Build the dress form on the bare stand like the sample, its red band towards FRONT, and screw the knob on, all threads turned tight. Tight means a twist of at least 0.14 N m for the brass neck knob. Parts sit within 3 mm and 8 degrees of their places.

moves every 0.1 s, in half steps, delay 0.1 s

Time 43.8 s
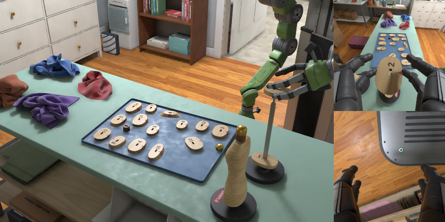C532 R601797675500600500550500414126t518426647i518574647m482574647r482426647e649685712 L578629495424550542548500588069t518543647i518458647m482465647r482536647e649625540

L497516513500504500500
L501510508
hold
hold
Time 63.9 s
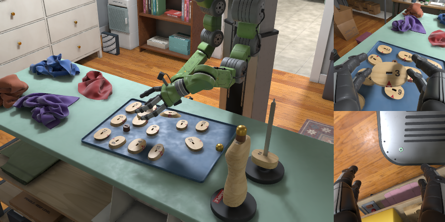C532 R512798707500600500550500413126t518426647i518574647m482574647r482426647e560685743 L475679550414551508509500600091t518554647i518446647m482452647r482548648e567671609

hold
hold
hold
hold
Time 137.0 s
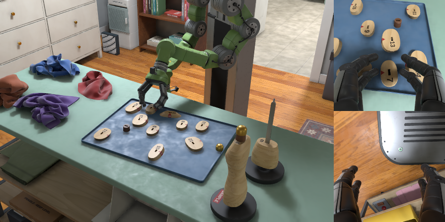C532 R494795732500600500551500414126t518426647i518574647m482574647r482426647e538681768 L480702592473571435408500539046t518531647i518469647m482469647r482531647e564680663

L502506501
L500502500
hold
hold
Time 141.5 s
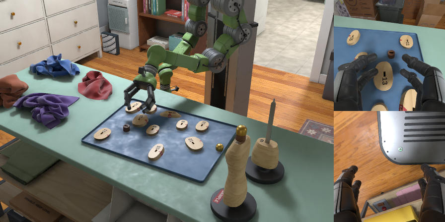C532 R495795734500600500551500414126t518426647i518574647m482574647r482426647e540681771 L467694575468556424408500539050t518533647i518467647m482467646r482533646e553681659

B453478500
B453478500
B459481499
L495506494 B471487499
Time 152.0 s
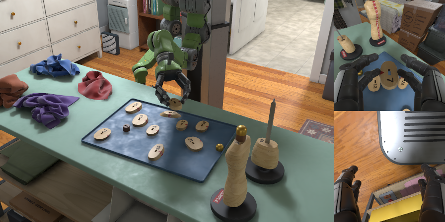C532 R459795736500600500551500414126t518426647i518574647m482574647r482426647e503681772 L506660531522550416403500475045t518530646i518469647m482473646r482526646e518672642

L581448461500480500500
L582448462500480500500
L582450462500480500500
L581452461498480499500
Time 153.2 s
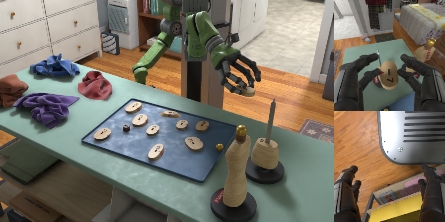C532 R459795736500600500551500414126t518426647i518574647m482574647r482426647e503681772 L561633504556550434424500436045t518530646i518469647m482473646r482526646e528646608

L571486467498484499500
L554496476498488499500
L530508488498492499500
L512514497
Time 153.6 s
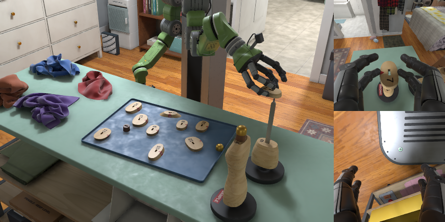C532 R459795736500600500551500414126t518426647i518574647m482574647r482426647e504681772 L577630496564550442433501426045t518530646i518469647m482473646r482526646e533637600

L503508500
hold
hold
L499502502
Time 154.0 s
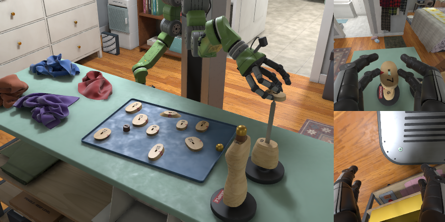C532 R459795736500600500551500414126t518426647i518574647m482574647r482426647e504681772 L579632496565550443434500425045t518530646i518469647m482473646r482526646e534638599

L498504503
L499506504
L500506503
hold
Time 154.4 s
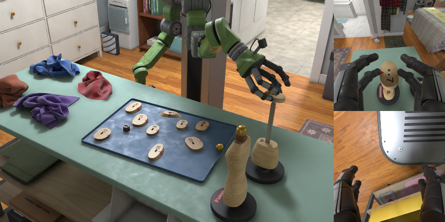C532 R459795736500600500551500414126t518426647i518574647m482574647r482426647e503681772 L579634496565550443434500425045t518530646i518469647m482473646r482526646e533639600

L500500503
L500500503
hold
hold
L500502503
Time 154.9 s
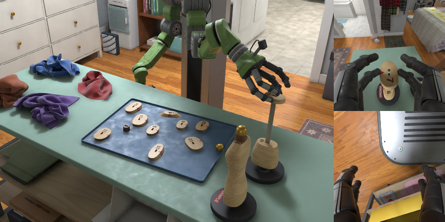C532 R459795736500600500551500414126t518426647i518574647m482574647r482426647e503681772 L579634496565550443434500425045t518530646i518469647m482473646r482526646e534639600

L500506503
L500510503
L500514503
L500516503
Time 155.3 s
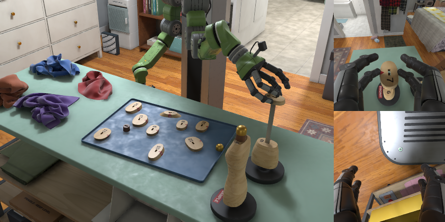C532 R459795736500600500551500414126t518426647i518574647m482574647r482426647e503681772 L579636496565550442434500425045t518530646i518469647m482473646r482526646e534640600

L500516503
L500522503
L498532503
L498550503
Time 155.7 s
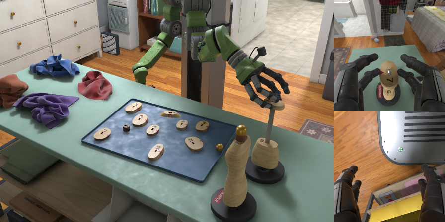C532 R459795736500600500551500414126t518426647i518574647m482574647r482426647e503681772 L579641496565550443434500425045t518530646i518469647m482473646r482526646e533643601

L500566503
L500584503
L500594503
L500592503
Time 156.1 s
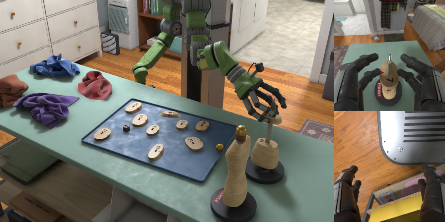C532 R459795736500600500551500414126t518426647i518574647m482574647r482426647e503681772 L579655496565550443434500425045t518530646i518469647m482473646r482526646e533651604

L500578503
L499552502
L499528502
L500512503
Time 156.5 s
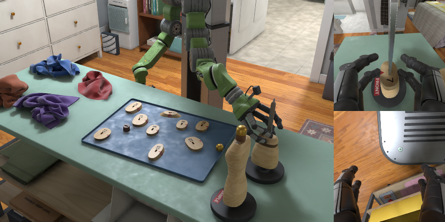C532 R459795736500600500551500414126t518426647i518574647m482574647r482426647e503681772 L579673496565550443434500425045t518530646i518469647m482473646r482526646e533658607

L500506503
L500500503
hold
L500500503
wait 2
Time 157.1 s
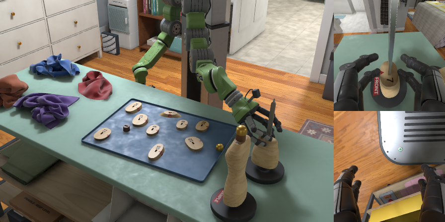C532 R459795736500600500551500414126t518426647i518574647m482574647r482426647e503681772 L579675496565550442434500425045t518530646i518469647m482473646r482526646e533659607

Lm500505499r500495499
Lm500500501r500499500
Lt500501500i500499500m500499500r500501500
Lt500502500i500498500m500498500r500501500
Lr500501500
hold
L499496502
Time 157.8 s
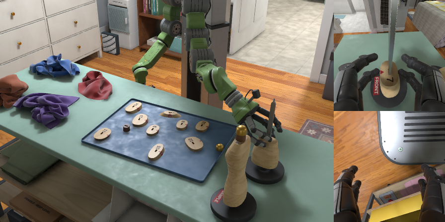C532 R459795736500600500551500414126t518426647i518574647m482574647r482426647e503681772 L579675496565550443434500425048t518532646i518468647m482471646r482528646e533659607

hold
L498496503
L496496505
L491492511m500498500r500502500
L481488521
L463482532500502500500r500503500
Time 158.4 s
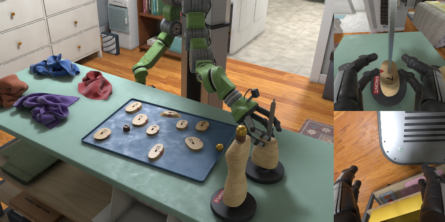C532 R459795736500600500551500414126t518426647i518574647m482574647r482426647e503681772 L578674497565550442434500425048t518532646i518468647m482470646r482528646e533660608

L443472547500506500500
L431474550502518501500m500499500r500502500
L430488542502532501500
L433500534500542500500
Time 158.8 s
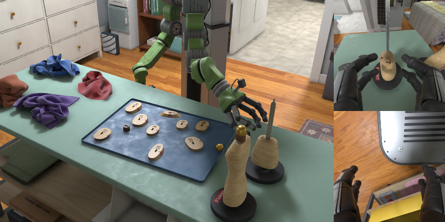C532 R459795736500600500551500414126t518426647i518574647m482574647r482426647e503681772 L566670505560550438428500430049t518532646i518468647m482469646r482531646e529664617

L433504532500544500500
L433506532500546500500
L430506532500546500500
L430506532499546502500
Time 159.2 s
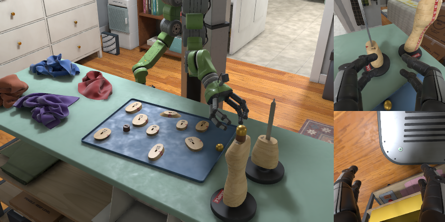C532 R459795736500600500551500414126t518426647i518574647m482574647r482426647e503681772 L551671512538550422410501457049t518532646i518468647m482468646r482532646e528671631

L431506530499546502500
L433508524500546500500
L432510513500546500500
L432512513500548503500
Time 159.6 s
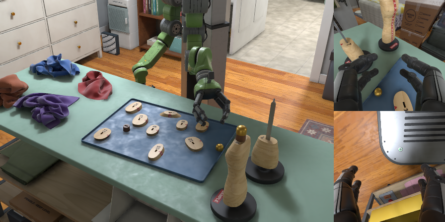C532 R459795736500600500551500414126t518426647i518574647m482574647r482426647e503681772 L535672518510550414401501489049t518532646i518468647m482468646r482532646e529675641

L432512523500548503500
L432512529500546500500
L432512523500546500500
L431512520499548502500
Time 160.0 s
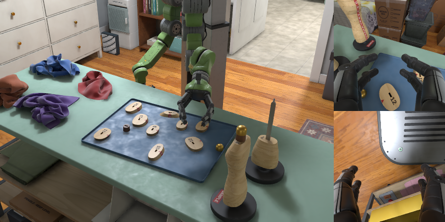C532 R459795736500600500551500414126t518426647i518574647m482574647r482426647e503681772 L519675522480550416403501524049t518532646i518468647m482468646r482532646e529676645

L432514523499548502500
L431516530502548501500
L430516542502548501500
L431516548500548503500
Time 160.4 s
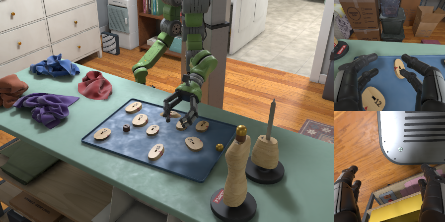C532 R459795736500600500551500414126t518426647i518574647m482574647r482426647e503681772 L503679528452550428417501555049t518532646i518468647m482468646r482532646e530676644

L431516548502546501500
L429516543500548500500
L428518535499548502500
L438516525502542501500
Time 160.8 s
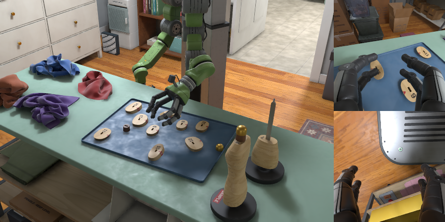C532 R459795736500600500551500414126t518426647i518574647m482574647r482426647e503681772 L487682538431550448441500580049t518532646i518468647m482468646r482532646e529676643

L450514519502534501500
L465508516500524500500
L479504511500516500500
L487502507500510500500
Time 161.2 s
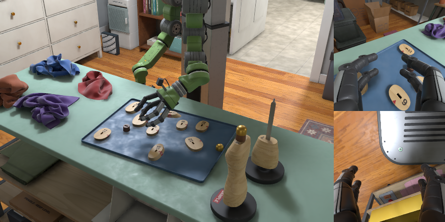C532 R459795736500600500551500414126t518426647i518574647m482574647r482426647e503681772 L475685543420550467463500593049t518532646i518468647m482468646r482532646e528675638

hold
hold
hold
B498503500
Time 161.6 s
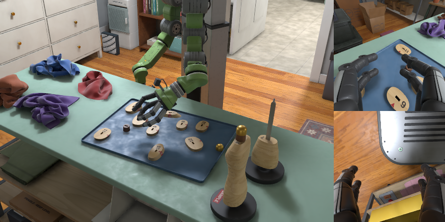C532 R459795736500600500551500414126t518426647i518574647m482574647r482426647e503681772 L474686544419550471467500594049t518532646i518468647m482468646r482532646e528675637

B494513500
B488526500
B482537500
B477546500
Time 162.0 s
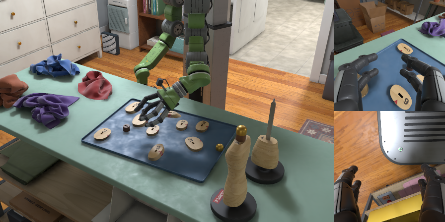C532 R464795733501600499551499414126t518426647i518574647m482574647r482426647e509681769 L477685542419551471467501594049t518532646i518468647m482468646r482532646e533675633

B474551500
B474552499
B476549499
L496498502500500500500 B480541500
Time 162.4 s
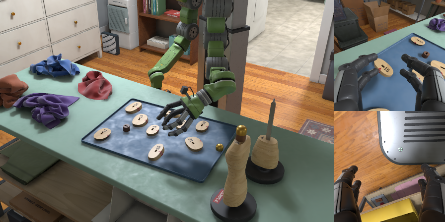C532 R485795720500600500551500414126t518426647i518574647m482574647r482426647e529681756 L499686528418550471467500594049t518532646i518468647m482468646r482532646e553675620

B485530500
B491518500
hold
L494498505
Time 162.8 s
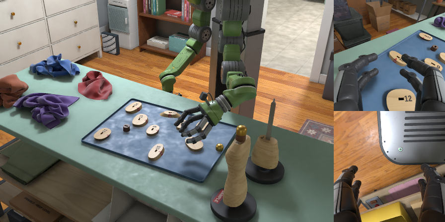C532 R498795711500600500551500414126t518426647i518574647m482574647r482426647e542681747 L513686519418550471467500594049t518532646i518468647m482468646r482532646e566675612

hold
hold
hold
hold
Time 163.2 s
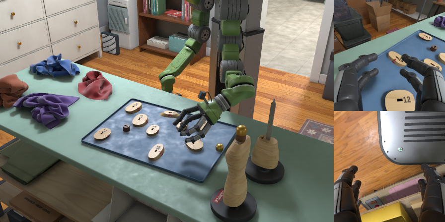C532 R497795711500600500551500414126t518426647i518574647m482574647r482426647e542681747 L511686520419550471467500594049t518532646i518468647m482468646r482532646e566675612

hold
hold
hold
hold
